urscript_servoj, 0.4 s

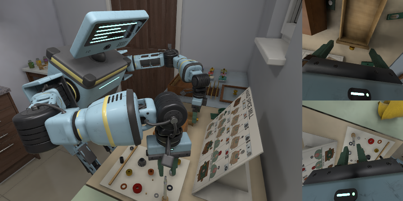R joints 136 43 -99 75 101 -96 91, 600 -325 161, 0 0 -100, -86 -51 1, 25. L joints 128 28 -105 78 100 -80 -131, 599 177 46, 0 -1 -100, -1 100 -1, 110. Torso joints 372. Base. Camera 704 -645 577, -37 80 -48, 91 41 -3
servoj([2.3736, 0.7516, -1.7225, 1.3031, 1.7600, -1.6757, 1.5812]) # right
rq_move(196) # right
servoj([2.2341, 0.4965, -1.8389, 1.3683, 1.7474, -1.4028, -2.2943]) # left
rq_move(0) # left
set_torso([0.372])
set_base([0.000, 0.000, 0.0000])

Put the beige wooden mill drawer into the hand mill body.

servoj([2.1880, 0.4940, -1.8457, 1.3647, 1.7141, -1.3638, -2.2910]) # left
